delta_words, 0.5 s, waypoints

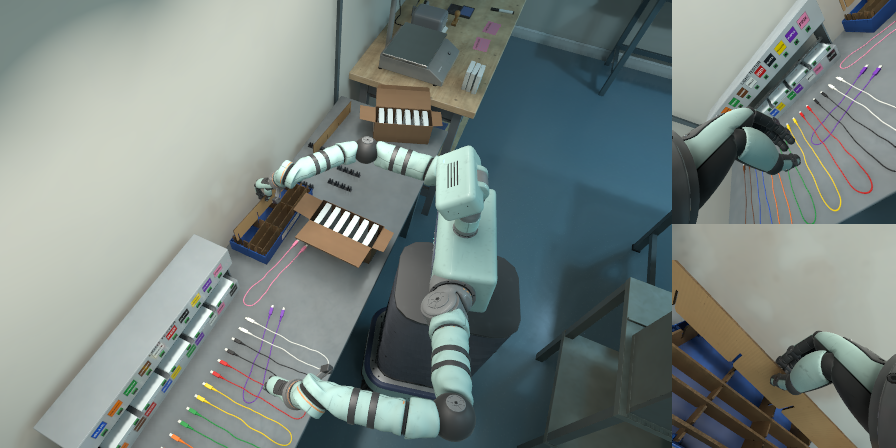R -215 1189 955, -5 100 2, -88 -5 48, 0, tips 12 33 104, 20 45 105, 6 44 106. L -102 1126 278, 0 100 0, 93 0 -37, 13, tips 13 -27 105, 20 -53 105, 6 -53 106. Base. Camera 1348, 3 81 58, 100 -3 0

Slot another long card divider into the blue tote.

R left 7 down 18 away 22 cw 1t500509497i499496498m499494497 L right 0 tipaway 0 open 1t500500500m500500500 B500500500
